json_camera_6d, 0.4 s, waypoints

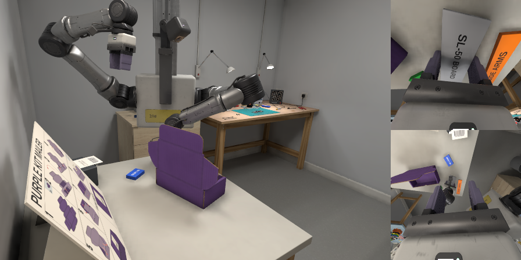R -265 -226 806, -13 97 18, -77 -21 60, 50. L -93 138 1001, -5 96 29, -32 -29 90, 57. Base. Camera 437, 4 -96 -29
{"right": {"position": [-0.265, -0.226, 0.806], "rotation": [-0.621, 0.065, -0.781, -0.773, -0.213, 0.597], "gripper": 0.050}, "left": {"position": [-0.093, 0.138, 1.001], "rotation": [-0.946, 0.052, -0.321, -0.322, -0.288, 0.902], "gripper": 0.057}, "base": [0.000, 0.000, 0.000]}

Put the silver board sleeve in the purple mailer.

{"right": {"position": [-0.265, -0.226, 0.806], "rotation": [-0.621, 0.065, -0.781, -0.773, -0.213, 0.597], "gripper": 0.050}, "left": {"position": [-0.091, 0.108, 0.990], "rotation": [-0.945, 0.052, -0.323, -0.324, -0.287, 0.901], "gripper": 0.055}, "base": [0.000, 0.000, 0.000]}
